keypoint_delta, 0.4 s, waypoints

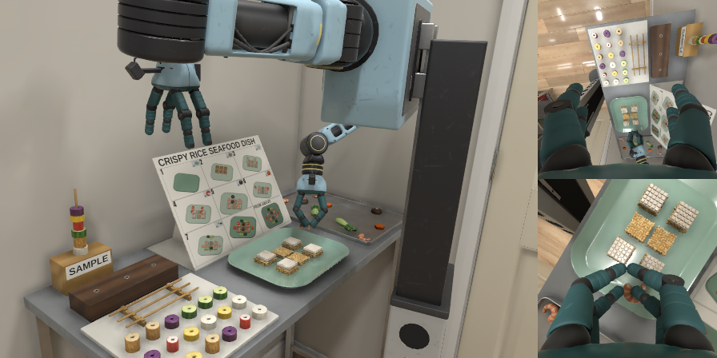R 132 483 1141, -3 91 -41, -100 1 10, 0, tips 19 -9 129, 19 7 128, -19 13 130, -19 -13 130. L -161 170 797, 0 100 0, -70 0 71, 112, tips 19 66 131, 19 -66 131, -19 -66 131, -19 66 131. Base. Camera 560, 1 30 95, 100 -4 0

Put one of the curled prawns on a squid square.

R475510458462499500459499520t500500500i500499499m500493498r500506498 L500500499 B500500500
